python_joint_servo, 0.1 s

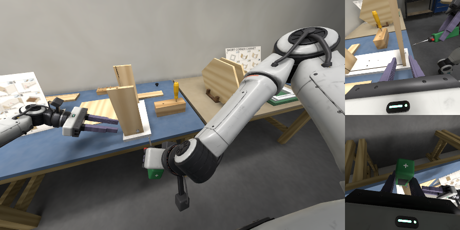R joints 111 25 -120 140 -137 65 145, 391 -24 68, 56 30 -77, 9 90 42, 42. L joints 78 37 -87 54 -31 71 89, 592 112 92, -1 -88 -47, -100 1 0, 44. Torso joints 290. Base. Camera 152 -26 470, 73 -23 -64, -30 -95 0
right.servo_j([1.943, 0.429, -2.098, 2.445, -2.397, 1.126, 2.529])
right.gripper.move(0.042)
left.servo_j([1.366, 0.639, -1.526, 0.940, -0.548, 1.234, 1.561])
left.gripper.move(0.044)
torso.move(0.290)
base.move(0.000, 0.000, 0.000)

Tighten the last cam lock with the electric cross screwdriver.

right.servo_j([1.826, 0.228, -2.117, 2.348, -2.553, 1.309, 2.599])
right.gripper.move(0.032)
left.servo_j([1.367, 0.641, -1.527, 0.945, -0.549, 1.231, 1.563])
